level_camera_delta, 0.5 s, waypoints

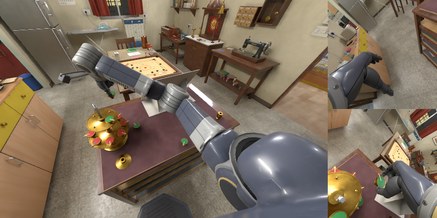R -274 338 452, 12 99 7, -50 0 87, 21, tips 15 21 124, 15 71 125, 6 45 62, -10 42 56, -22 42 51. L -670 462 44, 0 100 0, 50 0 -87, 96, tips 15 12 123, 21 -106 124, 4 -106 125, -13 -107 122, -28 -104 102. Base. Head -25 45. Camera 1445, 0 71 71, 100 0 0

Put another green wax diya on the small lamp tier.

R415505430500521500484t501513497i502486497m500499500r500500500l501499501 L500499500500501500500 B500500500
